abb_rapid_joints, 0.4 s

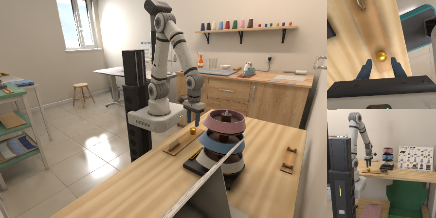R joints 18 8 138 -1 34 90, 373 -103 76, -1 0 -100, -95 30 1, 49. Torso joints 404. Base. Camera 774 -897 500, -56 74 -36, 80 59 -3
MoveAbsJ [18.1,7.9,138.0,-0.5,34.5,89.8], vmax, fine, tool0;
g_MoveTo 48.6;
Set_torso [403.7];
Set_base [0.0,0.0,0.0];

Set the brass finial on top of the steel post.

MoveAbsJ [18.2,11.7,139.1,-0.6,29.6,89.8], vmax, fine, tool0;
Set_base [0.2,0.0,0.0];
